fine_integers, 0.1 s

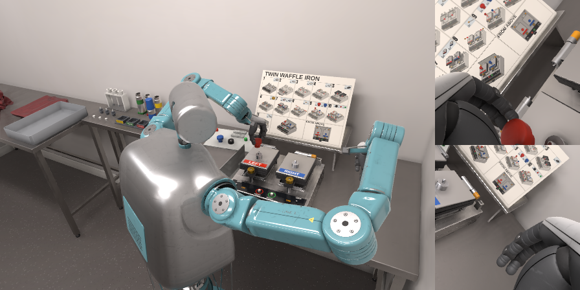R 493 -343 292, 0 0 -100, 77 64 0, 34, tips 15 22 125, 23 71 126, 6 71 125. L 447 96 226, 0 0 -100, -98 -20 0, 28, tips 15 -26 124, 24 -69 125, 7 -69 125. Base. Camera -252 -741 909, 43 72 -54, 82 -56 -9
49325,-34344,29183,13258,28443,-4,3433,1539,2182,12454,2347,7100,12598,640,7130,12543,44672,9598,22630,-24288,19876,10,2795,1514,-2604,12386,2383,-6883,12511,673,-6915,12497,0,0,0

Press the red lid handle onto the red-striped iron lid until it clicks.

49313,-34306,29203,13255,28443,3,3444,1552,2170,12454,2343,7097,12600,643,7122,12544,43601,7504,22279,-24330,19923,13,1299,1862,-6053,11040,2138,-5096,11978,584,-5075,11759,7,-16,-2
